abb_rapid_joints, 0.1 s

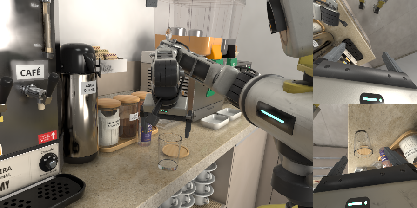R joints 116 54 -105 138 -70 113 10, 256 -270 134, -16 -48 -86, 95 -31 0, 110. L joints 154 -3 -112 50 -26 115 -126, 341 -11 459, 0 0 -100, 0 100 0, 110. Torso joints 462. Camera 400 424 393, -15 -96 -25, -99 14 6
T_ROB_R: MoveAbsJ [115.5,53.8,-104.8,137.7,-70.4,113.0,10.1], vmax, fine, tool0;
T_ROB_R: g_MoveTo 110.0;
T_ROB_L: MoveAbsJ [153.9,-2.6,-112.0,49.7,-25.7,115.1,-125.5], vmax, fine, tool0;
T_ROB_L: g_MoveTo 110.0;
Set_torso [462.3];

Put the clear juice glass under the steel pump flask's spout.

T_ROB_R: MoveAbsJ [120.1,57.1,-111.7,137.9,-69.8,110.5,13.0], vmax, fine, tool0;
T_ROB_R: g_MoveTo 107.0;
T_ROB_L: MoveAbsJ [153.9,-2.7,-112.0,49.6,-25.7,115.2,-125.6], vmax, fine, tool0;
